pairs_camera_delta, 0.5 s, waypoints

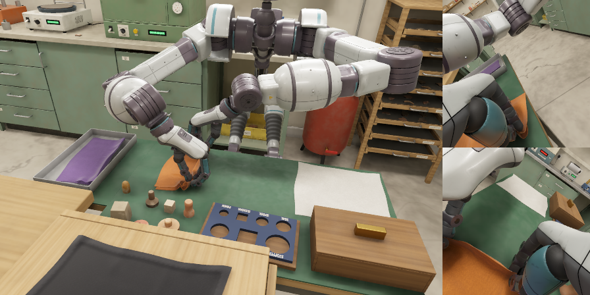R -87 86 911, -5 84 53, 97 16 -17, 0, tips 22 50 151, 30 69 154, 6 70 154. L -55 0 1037, -8 85 53, 97 19 -15, 0, tips 10 -58 149, 27 -62 152, 4 -73 157. Camera 576, 3 -85 -53

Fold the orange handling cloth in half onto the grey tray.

R: position x=-3 y=-8 z=-4 rotation rx=+0.2 ry=-0.3 rz=+0.5 thumb thumb_x=+1 thumb_y=+11 thumb_z=-4 index index_x=+0 index_y=-9 index_z=-3 middle middle_x=+1 middle_y=-4 middle_z=-1 | L: position x=-2 y=-6 z=-4 rotation rx=+0.3 ry=-0.4 rz=+0.5 thumb thumb_x=+14 thumb_y=-15 thumb_z=-5 index index_x=+2 index_y=+8 index_z=-4 middle middle_x=+2 middle_y=+14 middle_z=-7
